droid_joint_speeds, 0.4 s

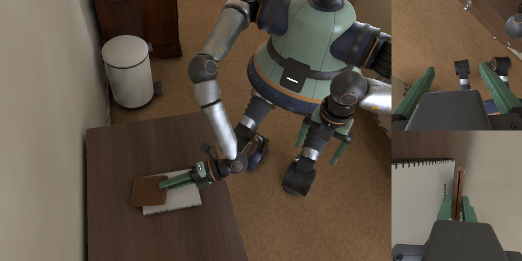R joints 84 -2 -134 67 -138 93 -133, 592 -173 45, 67 -68 -31, 22 -22 95, 16. L joints 109 42 -85 108 109 -102 68, 388 165 268, 0 0 -100, 0 -100 0, 80. Torso joints 126. Camera 955 183 1001, -50 -33 -80, -56 83 0

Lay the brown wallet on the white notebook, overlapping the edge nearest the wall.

[0.04, 0.02, 0.01, 0.05, 0.01, 0.02, 0.00, 1.00, 0.00, 0.00, 0.00, 0.00, 0.00, 0.00, 0.00, 0.00, 0.000]
